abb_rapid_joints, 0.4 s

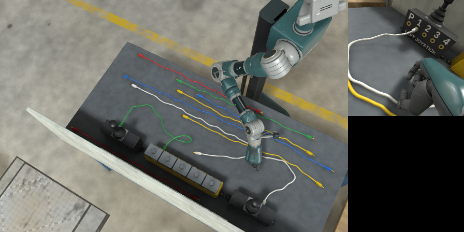R joints -45 8 30 125 9 -51 50, 245 -391 13, 22 13 -97, 53 -85 1, 13, tips 17 27 106, 17 67 108, 7 44 74, -10 40 66, -21 39 60. Torso joints 782. Base. Camera 366 -909 1760, -32 21 -92, 70 71 -9
MoveAbsJ [-44.6,7.8,30.0,125.4,9.0,-50.6,50.1], vmax, fine, tool0;
g_MoveTo 13.3;
Set_thumb [17.5,27.0,106.4];
Set_index [17.4,66.8,107.8];
Set_middle [6.7,43.9,74.5];
Set_ring [-9.8,40.0,66.1];
Set_little [-21.3,39.1,59.8];
Set_torso [782.0];
Set_base [0.0,0.0,0.0];

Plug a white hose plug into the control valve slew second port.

MoveAbsJ [-46.4,10.4,29.7,127.9,9.0,-52.5,53.4], vmax, fine, tool0;
Set_thumb [17.3,27.5,106.0];
Set_index [17.4,66.6,107.8];
Set_middle [6.6,44.0,74.6];
Set_ring [-9.8,40.1,66.1];
Set_little [-20.9,38.8,59.9];
Set_base [0.0,-0.1,0.0];
